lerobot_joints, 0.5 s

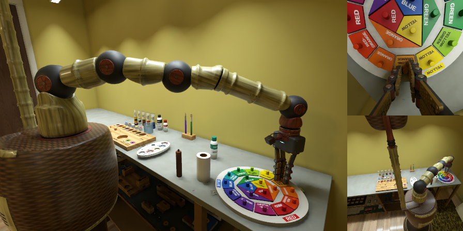R joints 58 78 11 23 1 68 -20, 484 -704 38, 0 0 -100, 63 78 0, 15. Torso joints 340. Base. Camera -225 -706 446, 79 57 -25, 58 -81 -3
{"j1.pos": 58.2, "j2.pos": 78.3, "j3.pos": 11.1, "j4.pos": 22.7, "j5.pos": 0.6, "j6.pos": 68.1, "j7.pos": -19.7, "grip.pos": 11, "t1.pos": 340.4, "forward.pos": 0.0, "left.pos": 0.0, "turn_left.pos": 0.0}

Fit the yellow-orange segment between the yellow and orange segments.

{"j1.pos": 58.3, "j2.pos": 72.0, "j3.pos": 12.2, "j4.pos": 26.0, "j5.pos": 0.4, "j6.pos": 70.3, "j7.pos": -19.7, "grip.pos": 38, "t1.pos": 340.4, "forward.pos": -0.2, "left.pos": 0.0, "turn_left.pos": 0.0}
